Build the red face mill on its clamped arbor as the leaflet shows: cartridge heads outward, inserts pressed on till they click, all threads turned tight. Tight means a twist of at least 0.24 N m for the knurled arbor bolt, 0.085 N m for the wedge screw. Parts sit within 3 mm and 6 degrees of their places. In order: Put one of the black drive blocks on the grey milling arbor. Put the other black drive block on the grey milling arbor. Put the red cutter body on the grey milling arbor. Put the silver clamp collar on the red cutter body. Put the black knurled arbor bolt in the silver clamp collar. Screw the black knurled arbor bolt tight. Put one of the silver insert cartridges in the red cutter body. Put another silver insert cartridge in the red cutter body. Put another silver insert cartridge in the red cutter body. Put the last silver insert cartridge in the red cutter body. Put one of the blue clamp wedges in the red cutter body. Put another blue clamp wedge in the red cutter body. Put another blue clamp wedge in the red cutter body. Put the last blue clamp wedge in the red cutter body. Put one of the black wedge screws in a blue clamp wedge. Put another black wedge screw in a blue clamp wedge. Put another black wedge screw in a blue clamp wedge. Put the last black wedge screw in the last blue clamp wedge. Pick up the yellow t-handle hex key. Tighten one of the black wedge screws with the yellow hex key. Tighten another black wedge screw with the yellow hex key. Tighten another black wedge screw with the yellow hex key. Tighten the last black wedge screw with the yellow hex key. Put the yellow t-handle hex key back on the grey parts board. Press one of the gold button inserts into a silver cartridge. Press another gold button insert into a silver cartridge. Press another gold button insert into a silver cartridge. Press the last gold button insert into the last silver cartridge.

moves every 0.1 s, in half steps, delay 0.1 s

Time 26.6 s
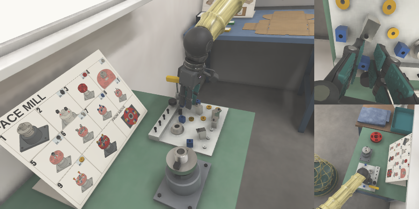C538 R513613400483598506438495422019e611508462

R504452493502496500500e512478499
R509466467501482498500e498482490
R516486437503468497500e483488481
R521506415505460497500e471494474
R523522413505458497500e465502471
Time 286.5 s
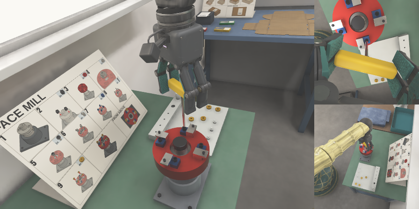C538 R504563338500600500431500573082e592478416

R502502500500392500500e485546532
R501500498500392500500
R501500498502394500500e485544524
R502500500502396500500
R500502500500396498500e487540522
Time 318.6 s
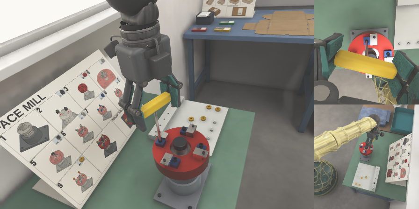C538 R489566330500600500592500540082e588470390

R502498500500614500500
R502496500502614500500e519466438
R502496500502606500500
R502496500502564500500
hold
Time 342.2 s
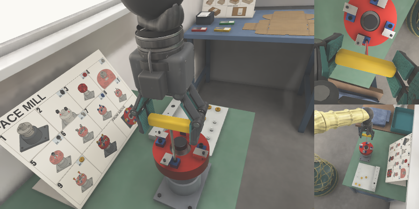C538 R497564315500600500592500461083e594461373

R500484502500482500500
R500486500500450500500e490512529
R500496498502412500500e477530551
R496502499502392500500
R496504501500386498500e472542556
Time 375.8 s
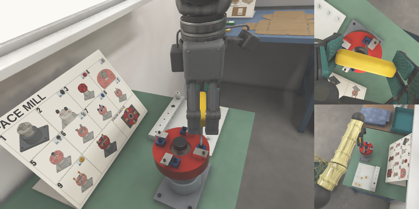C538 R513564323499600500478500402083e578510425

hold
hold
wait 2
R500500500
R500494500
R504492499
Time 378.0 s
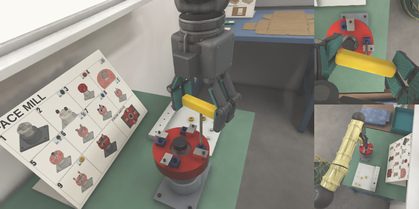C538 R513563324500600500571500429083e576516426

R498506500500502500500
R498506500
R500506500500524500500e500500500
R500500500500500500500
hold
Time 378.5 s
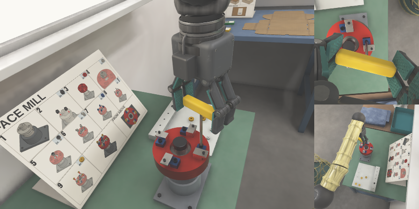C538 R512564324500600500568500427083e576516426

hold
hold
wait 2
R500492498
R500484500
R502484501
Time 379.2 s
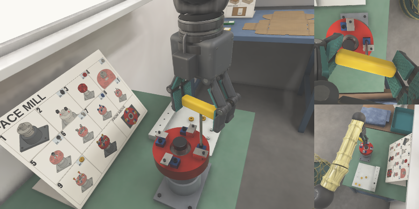C538 R512562324500600500570500429083e576515425

R507492504
hold
hold
hold
hold
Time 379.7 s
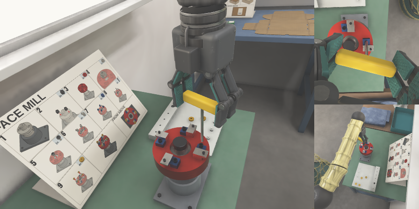C538 R513561324500600500570500429083e577515426

hold
R500500500
R498504499500502500500
R497508497500504500500
R497508495500506500500
R497508497
R500506498
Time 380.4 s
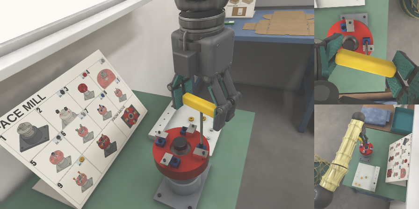C538 R512563324500600500568500427083e577515426

R500504500
R500504500e499510502
R500504500
R500506500500502500500
R500506500500530500500
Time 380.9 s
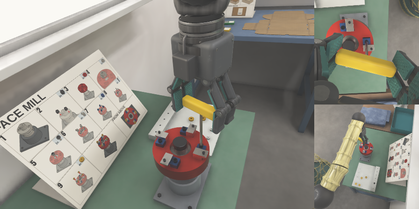C538 R512564324500600500568500427083e576516426

R500500500500500500500e500500500
hold
hold
hold
hold
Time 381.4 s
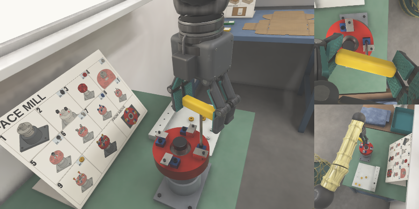C538 R512564324500600500568500426083e576516426

hold
R500500498500506500500
R500498498500542500500
R500498498500580500500e505478497
R500498498500598502500e505478497
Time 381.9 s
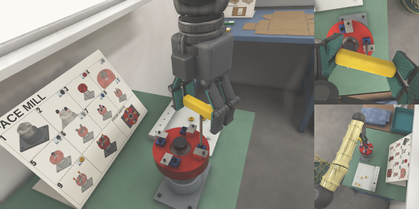C538 R512564324501600500550499413083e577513425

R500498498500600502500
R500498498499600502500e510472498
R500498498500604502500e509472496
R500498498500606502500e509468494
R500498498500604502500e511466493
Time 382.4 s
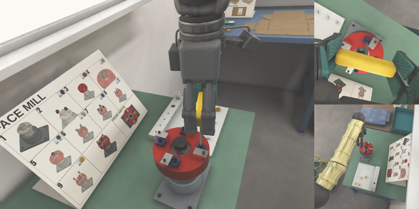C538 R512564323501600500447500415083e579506424

R500498498500604502500e510466491
R498498500500606502500
R498498500500606502500e511462487
R500498498500604502500
R498498499500606502500e512460483
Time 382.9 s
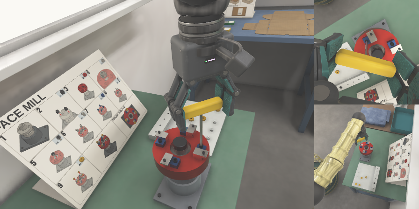C538 R512564323500600500401500488083e582496421

R498498500500606502500e512462483
R498498500500604502500e512462483
R498498500500604502500
R498496500500604500500e515456476
R500496500502604500500e515458474
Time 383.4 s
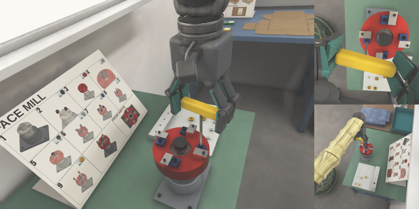C538 R512564323500600499437501578083e586485416

R500496500502608501500e518454471
R500496500502610501500
R500496502500610500500e520450464
R500496500500610500500e520452464
R500498500502612501500e523450458
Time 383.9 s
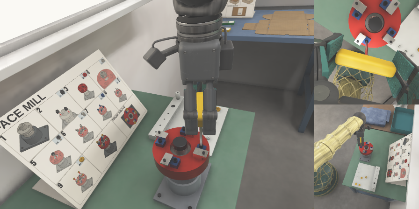C538 R512564323501600499544500590083e591473408

R500496500502614501500
R500496500500616502500e529448446
R500496500500608502500
R500496500500568502500
hold
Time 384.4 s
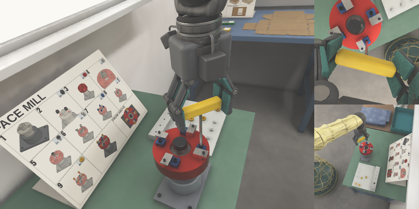C538 R512564323501600500599499516083e598461395

hold
hold
R500492500500492500500e499504513
R500486500500478500500e496508519
R500490500500442500500e489524533
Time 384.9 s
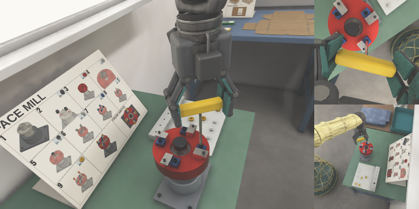C538 R512562323500600500598500520083e598461396

R500496500500406500500e478542546
R500502500500390500500
R500502498500386500500e474550547
R501500496502388500500
R500500498502392500500e476550536
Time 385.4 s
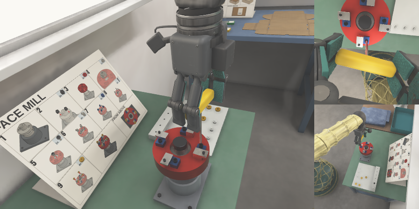C538 R512562323500600500543500590083e592473408

R501500498500392498500
R502502500500392498500e479548532
R502502500500392500500e480548529
R501500498500392500500e483546524
R501500498500392500500
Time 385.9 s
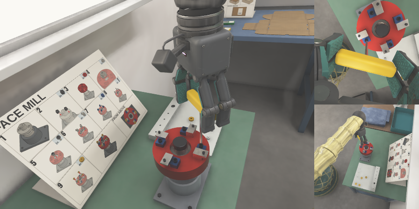C538 R512562323500600500444500583083e586486417

R501500498500396500500e484540518
R502500500500396500500e482544519
R500502500500396500500
R500502500500398500500e486538511
R502500500502398500500e486540511
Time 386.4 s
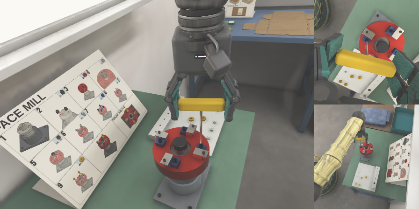C538 R512562323500600500400500498083e582497422

R502500500502396500500
R500500500500396500500e488534509
R500500500500396500500e488538511
R500500502500398500500e490534509
R500500500500396500500e491532506
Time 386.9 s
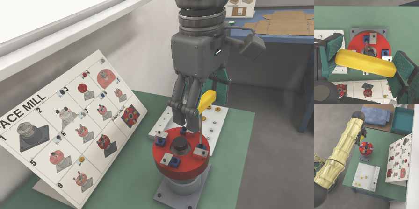C538 R512562323500600500456499410083e579507424

R502500500500398500500e491530504
R500500500502396500500e490530502
R500500500502396500500
R500502500500396498500e490528500
R500498500500414500500
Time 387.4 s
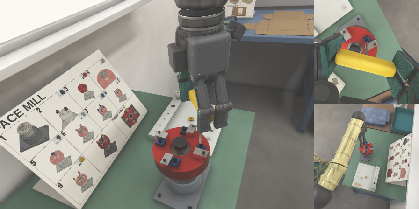C538 R512562323500600500551500414083e577514425

R498500500500454500500
hold
R501500498500498500500
hold
hold
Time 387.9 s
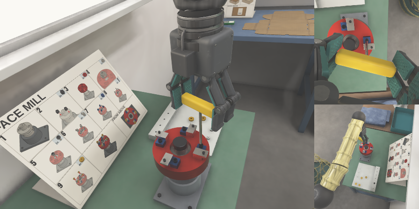C538 R512562323500600500568500427083e576515425

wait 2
R500500498
R500504498
R501508498e496512499
R502508500e499510502
R500504500500516500500
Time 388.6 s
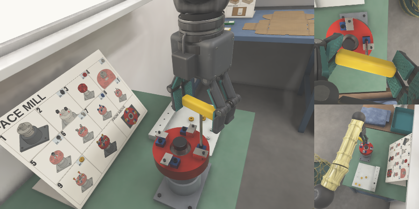C538 R512563323500600500568500426083e576517425

R500502500500500500500
hold
hold
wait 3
R498498500
R498492500
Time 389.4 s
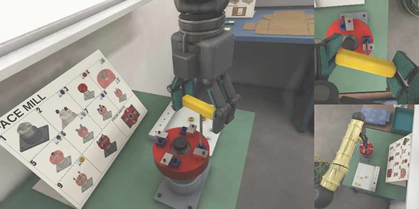C538 R512563323500600499568500426083e576516425

R503490503
R507492504e501502504
hold
hold
R500500500
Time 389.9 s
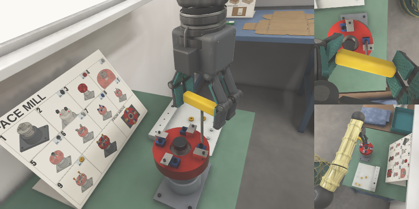C538 R513561324500600499568500426083e577516426

hold
hold
R500500498502498500500
R497502495502496500500
R495504495502496500500
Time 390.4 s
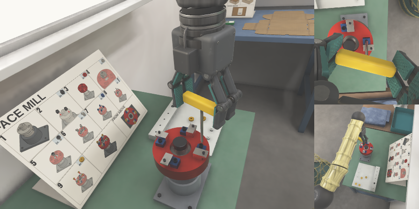C538 R513562324500600500569500427083e576516425

R498504499
R500504500
R500504500
R500504500
R500504500
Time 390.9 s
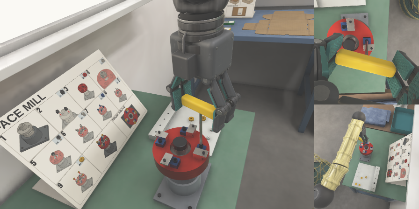C538 R512563324500600501569500428083e576516425

R500504500500522500500
R500502500500562502500e504490501
R500500500500590502500
R500500500500600502500e508474498
R500500500500602502500
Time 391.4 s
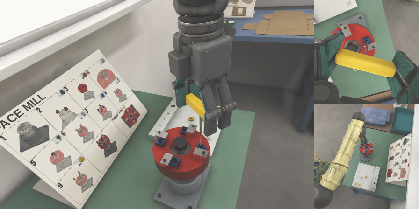C538 R512564323501600500516500401083e577512425

R500500500500602502500e507472494
R500500500502604500500
R500500500502604500500e508470492
R500498500502604501500
R500498500502604501500e510466491
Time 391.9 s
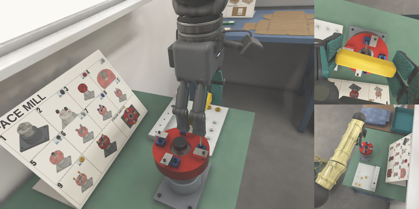C538 R512564323501600499434500425083e580504423

R500498500500606500500
R500498500500606500500e510466489
R500498498502606500500
R500498498502606500500e512460483
R500498498502604501500e513464485
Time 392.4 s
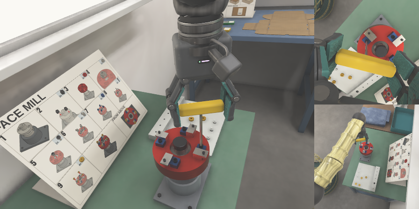C538 R512564323501600499401501516083e583495421

R500498500500604502500
R500498500500604500500e516456482
R500498500500606500500e516458480
R500498500502608500500e517456476
R500498500502608500500
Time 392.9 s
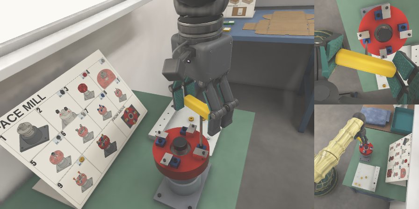C538 R512564323500600499470501595083e587483415

R500498500502610501500e519450469
R500496500500610502500
R500496500500610500500e522450462
R500496500500610500500e523450456
R500496500502612501500e526448451
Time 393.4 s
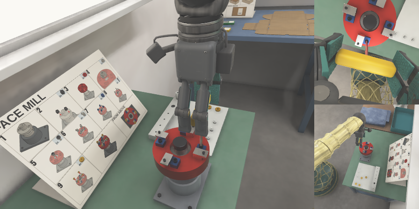C538 R512564323500600499568500573083e593470406

R500496500502614501500
R500496500500592502500e522458454
R500496500500546502500
R498496500500512502500
hold
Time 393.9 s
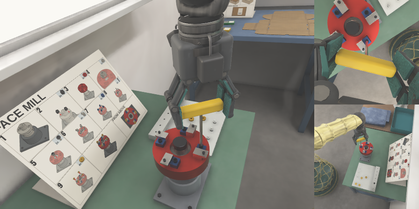C538 R512564323500600500598500518083e597462397

hold
R500490500500492502500
R500484500500478502500
R500488500500440502500e491522531
R500496500502404500500e476544547
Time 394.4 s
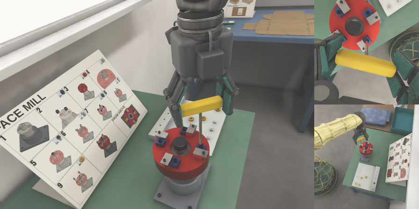C538 R512562323499600500595501531083e596464400

R498502500501390498500
R500502498500386498500e474552547
R501500498500388500500e475554545
R502500500500390500500
R502502500500392500500e479548532
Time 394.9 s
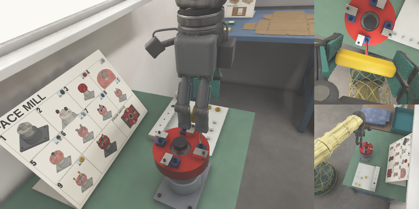C538 R512562323499600500521500598083e590477412

R501502498500390500500e478550530
R500502500502390500500e479550525
R500500500502394500500
R501500498500394500500e482544519
R501500498500396500500
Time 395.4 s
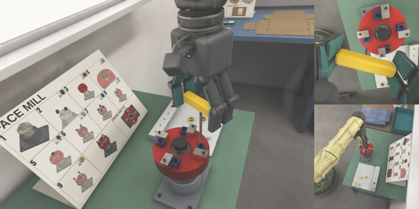C538 R512562323500600500426500568083e585490419

R500502502500396500500e485542516
R500500500501398498500e485542514
R501500498502396500500
R501500498500396500500e488534509
R502500500500396500500e486542511
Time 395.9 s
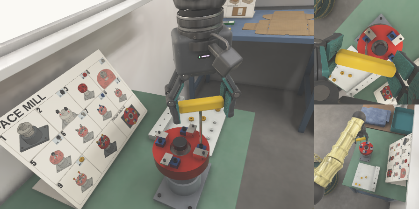C538 R512562323500600500403500475083e581500422

R500500502500398500500
R500502500500396500500e489532507
R501500498500396500500
R500500500502396500500e491530504
R500498500502398500500e488532501
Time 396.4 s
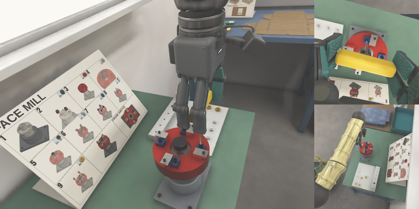C538 R512562323500600500468500405083e578509424

R500502500500396498500
R500500500500398498500e493526504
R500500500500398500500e493530504
R498500500500414500500
R500500500500452500500
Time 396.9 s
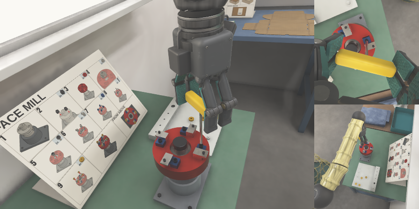C538 R512562324500600500565500424083e576516425

hold
hold
R500500500500500500500
hold
R500504498
R500508498
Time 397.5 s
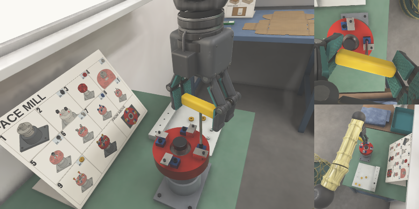C538 R512562323500600500570500428083e576516425

R500508500e496510499
R500504500500514500500e498506500
R500502500500554500500
R502502500500588502500e506480499
R502500500502600501500
